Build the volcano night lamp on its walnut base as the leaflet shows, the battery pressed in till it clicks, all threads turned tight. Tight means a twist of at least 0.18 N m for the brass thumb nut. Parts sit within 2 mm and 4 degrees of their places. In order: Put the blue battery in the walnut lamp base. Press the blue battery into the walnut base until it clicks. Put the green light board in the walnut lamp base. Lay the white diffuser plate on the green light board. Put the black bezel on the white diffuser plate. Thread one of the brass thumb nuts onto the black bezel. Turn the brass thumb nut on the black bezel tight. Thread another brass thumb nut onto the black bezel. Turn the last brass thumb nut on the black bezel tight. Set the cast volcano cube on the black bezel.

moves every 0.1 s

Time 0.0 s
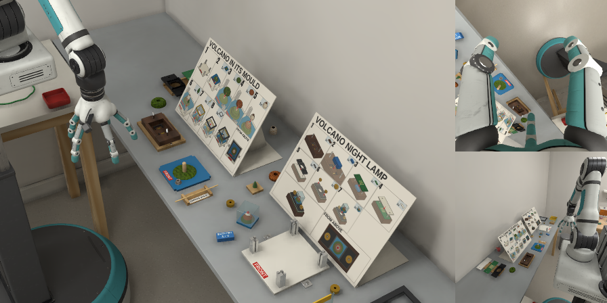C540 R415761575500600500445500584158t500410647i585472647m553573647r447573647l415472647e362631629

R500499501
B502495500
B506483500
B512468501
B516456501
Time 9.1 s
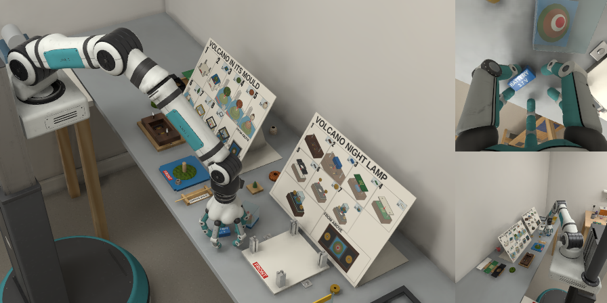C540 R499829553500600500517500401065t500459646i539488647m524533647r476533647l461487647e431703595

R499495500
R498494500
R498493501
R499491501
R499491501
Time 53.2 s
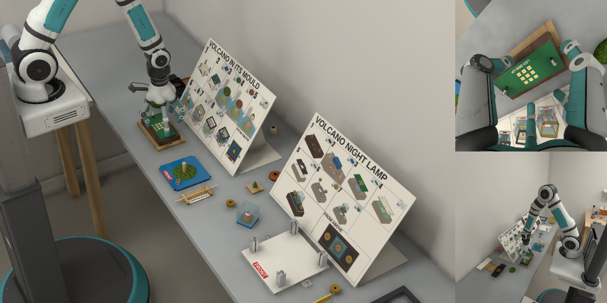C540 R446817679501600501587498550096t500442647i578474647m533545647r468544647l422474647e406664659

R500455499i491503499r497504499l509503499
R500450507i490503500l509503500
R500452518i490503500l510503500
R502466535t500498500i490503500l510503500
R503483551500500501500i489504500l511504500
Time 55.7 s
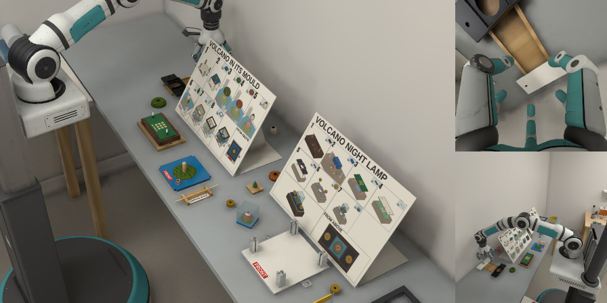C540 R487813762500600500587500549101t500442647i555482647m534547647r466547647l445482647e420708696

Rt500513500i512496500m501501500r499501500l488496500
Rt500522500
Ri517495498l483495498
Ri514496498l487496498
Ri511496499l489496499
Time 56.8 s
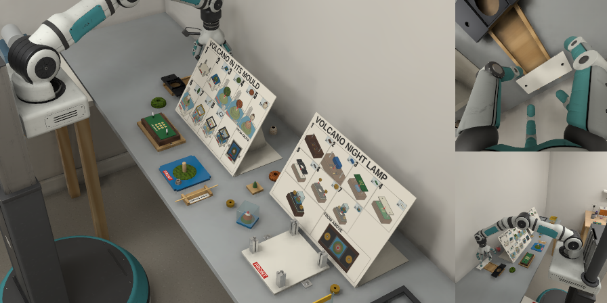C540 R487813762500600500587500549087t500464647i585472644m535548647r465548647l416473645e420708696

Ri505498499l494498499
R501500500i505498498l494498498
R506507503i506498498l495498498
R512516506l495498498
R512523505
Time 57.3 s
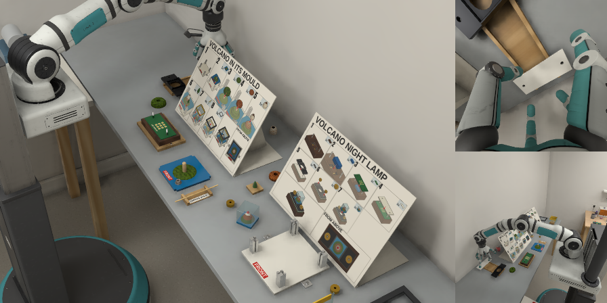C540 R490816764500600500587500549087t500464647i595469642m535548647r465548647l407470642e422714698

R509523504
R504522501
R500520499
R498515498
R497509497
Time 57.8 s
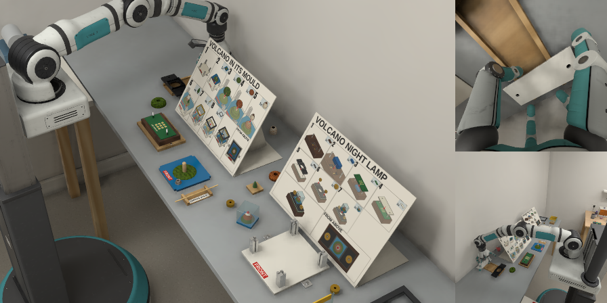C540 R492828765500600500587500549087t500464647i596469641m535548647r465548647l405469641e424726699

R497504497
hold
hold
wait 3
R499498498
hold
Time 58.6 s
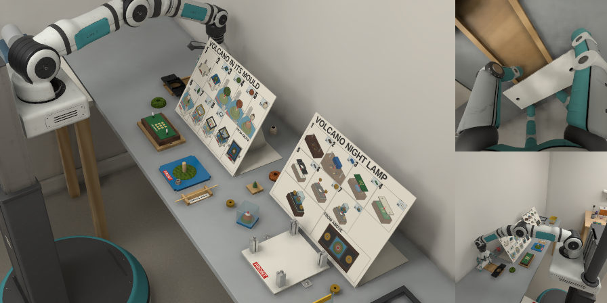C540 R491829764500600500587500549087t500464647i596469641m535548647r465548647l405469641e424726699

hold
hold
Rt500514500
hold
Rt500513500
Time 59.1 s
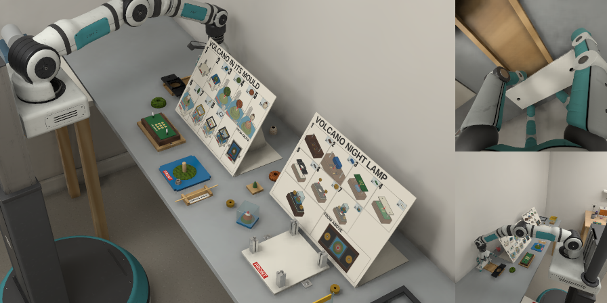C540 R491829764500600500587500549080t500474647i596469641m535548647r465548647l405469641e424725699

hold
Rt500507499
Rt500508497m499499500r501499500
Rt500509496m499497500r501497500
Rt500509495m499495500r502495499
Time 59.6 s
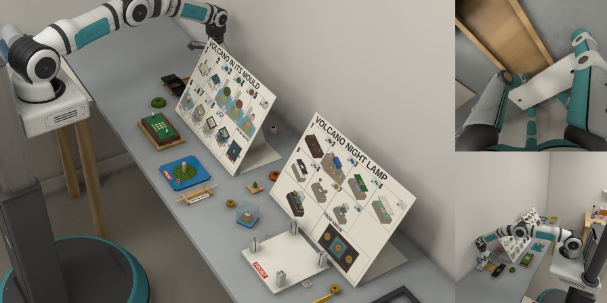C540 R491829764500600500587500549079t500480647i596469641m535550647r465550647l405469641e424725699

Rt500508494m499493500r501493499
Rt500507494m499491499r502490499
hold
R499499498
hold
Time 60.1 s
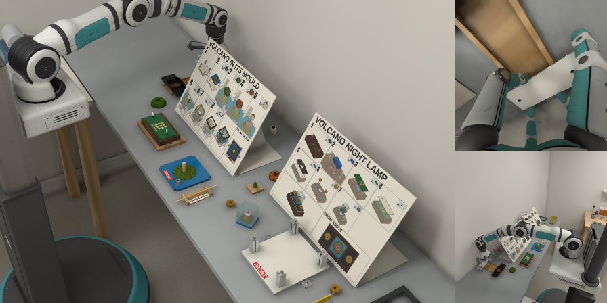C540 R491829764500600500587500549078t500479645i596469641m535548646r465549646l405469641e424725699

hold
R500487499
R498475498
R489466495
R478466491500501501500
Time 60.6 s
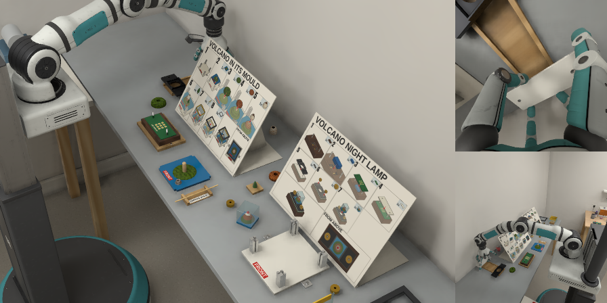C540 R488819763500600500587500549078t500479645i596469641m535548646r465548646l405469641e422717698

R466473488
R457483484
R450488481500500500500
R445489479
R444490475
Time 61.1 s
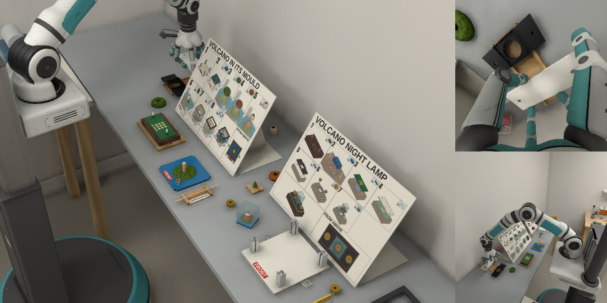C540 R463811755501600501587499549078t500479645i596469641m535548646r465548646l405469641e411689694

R445491471
R452494463
R460496455500501501500
R468498448
R472498444
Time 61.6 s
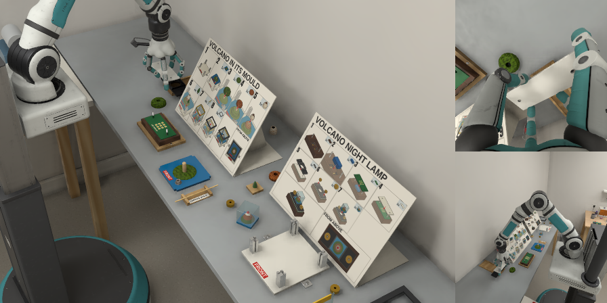C540 R441809733500600501588499548078t500479645i596469641m535548646r465548646l405469641e399670683

R478499441
R486498440499500500500
R497498439
R508497439499501500500
R516497440
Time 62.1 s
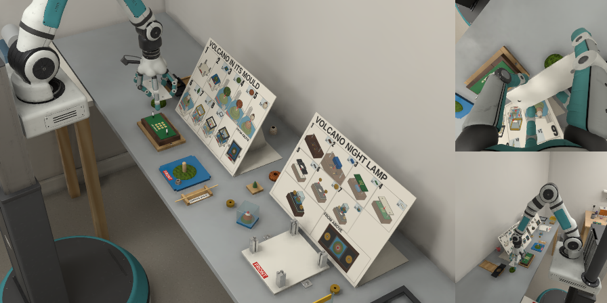C540 R438809701500600501588499547078t500479645i596469641m535548646r465548646l405469641e395661668

R521497442
R522497446
R520497451
R516497460
R513497470
